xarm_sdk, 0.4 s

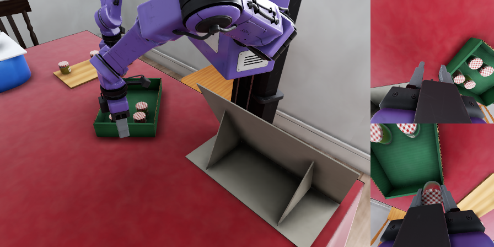R 405 -219 109, 0 -1 -100, 93 -36 0, 45. L 452 147 121, 0 0 -100, 0 -100 0, 40. Base. Camera 481 763 649, -26 -71 -66, -94 35 0
right.set_servo_cartesian([405.0, -219.0, 109.4, 179.8, 0.4, 68.8])
right.set_gripper_position(403)
left.set_servo_cartesian([451.6, 146.8, 121.0, -179.8, 0.0, 0.0])
left.set_gripper_position(362)
base.move(0.0, 0.0, 0.0)

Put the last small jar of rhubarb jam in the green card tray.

right.set_servo_cartesian([350.0, -118.9, 103.1, 180.0, 0.2, 68.8])
right.set_gripper_position(313)
left.set_servo_cartesian([451.5, 146.9, 121.0, -179.8, 0.0, 0.0])
